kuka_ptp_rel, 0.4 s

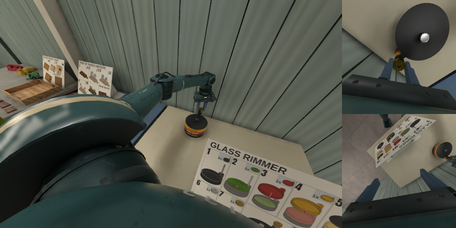R joints 141 7 -124 62 -35 97 -138, 478 -61 1342, 0 0 -100, 0 100 0, 110. L joints 79 35 -86 40 85 -81 60, 607 380 954, 0 1 -100, -81 59 1, 30. Torso joints 485. Base. Head 50 41. Camera 83 64 1421, 49 57 -66, 76 -65 0

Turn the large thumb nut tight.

R: PTP_REL {A1 0.01, A2 -0.01, A3 0.01, A4 -0.08, A5 0.01, A6 0.07, A7 -0.04}
L: PTP_REL {A1 0.51, A2 0.18, A3 -1.45, A4 0.43, A5 1.09, A6 0.58, A7 -49.58}
L: GRIP(0.0)
